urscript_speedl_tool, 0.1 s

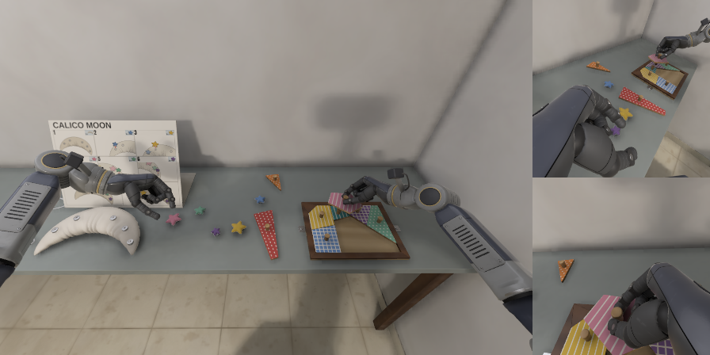R 254 506 475, -69 72 10, 14 0 99, 3, tips 15 33 125, 16 58 126, 6 43 72, -10 40 64, -21 39 57. L -262 428 363, 62 63 -47, -60 0 -80, 17, tips 15 -24 124, 15 -69 125, 6 -44 74, -10 -40 66, -22 -39 59. Base. Head 0 41. Camera 1359, 0 66 75, 100 0 0

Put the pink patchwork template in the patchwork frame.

speedl(in_tool([-0.066, -0.112, -0.008, 0.50, 0.01, -0.51]), a=5) # right
rq_move(255) # right
set_thumb([0.000, 0.000, 0.000]) # right
set_index([0.000, 0.000, 0.000]) # right
set_middle([0.000, 0.000, 0.000]) # right
set_ring([0.000, 0.000, 0.000]) # right
set_little([0.000, 0.000, 0.000]) # right
speedl(in_tool([0.000, 0.000, 0.000, 0.00, 0.00, 0.00]), a=5) # left
rq_move(211) # left
set_thumb([0.000, 0.000, 0.000]) # left
set_index([0.000, 0.000, 0.000]) # left
set_middle([0.000, 0.000, 0.000]) # left
set_ring([0.000, 0.000, 0.000]) # left
set_little([0.000, 0.000, 0.000]) # left
set_base([0.000, 0.000, 0.00])
set_head([0.00, 0.00])
